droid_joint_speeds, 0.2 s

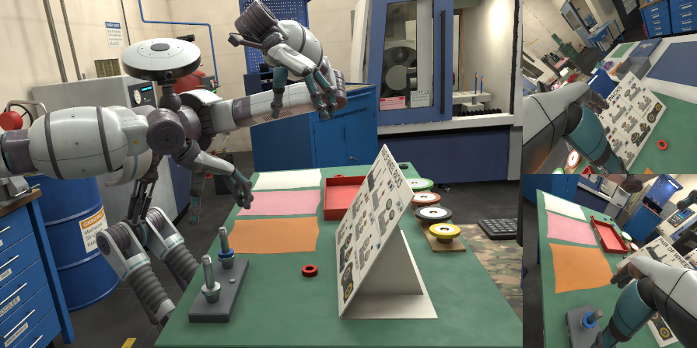R joints -13 104 52 133 116 -54 -23, 504 -222 185, 0 0 -100, 31 95 0, 119, tips 22 -13 152, 29 128 154, 5 129 154. L joints 128 21 -59 109 67 -115 75, 656 -50 395, 0 0 -100, -100 0 0, 119, tips 21 14 152, 30 -130 154, 6 -130 154. Torso joints 382. Base. Camera 1184 -946 546, -57 77 -28, 82 57 -11

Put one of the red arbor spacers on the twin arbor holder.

[-0.08, 0.20, -0.01, -0.12, 0.03, 0.15, -0.01, 0.04, 0.000, 0.012, 0.001, 0.000, -0.012, -0.003, 0.000, -0.018, 0.001, 0.00, 0.00, 0.00, 0.00, 0.00, 0.00, 0.00, 0.00, 0.000, 0.000, 0.000, 0.000, 0.000, 0.000, 0.000, 0.000, 0.000, 0.000, 0.000, 0.000, 0.00]
